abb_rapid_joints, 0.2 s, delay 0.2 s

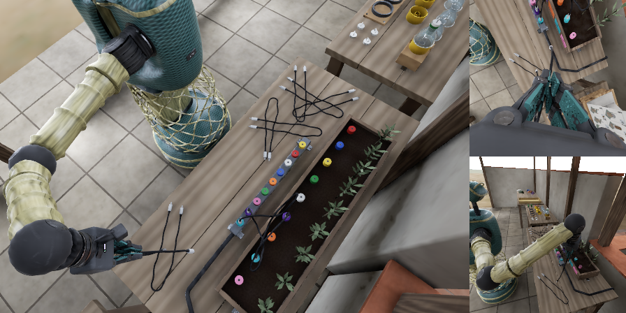R joints 118 73 97 73 98 115 -41, 660 -720 408, 17 17 -97, 72 -69 0, 5. Torso joints 522. Camera 931 -605 1100, -28 30 -91, 81 59 -5
MoveAbsJ [118.3,73.4,97.3,72.9,98.2,115.3,-41.4], vmax, fine, tool0;
g_MoveTo 4.7;
Set_torso [522.2];

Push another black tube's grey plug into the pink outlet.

MoveAbsJ [118.2,73.4,97.3,72.6,98.1,115.3,-41.7], vmax, fine, tool0;
g_MoveTo 0.2;
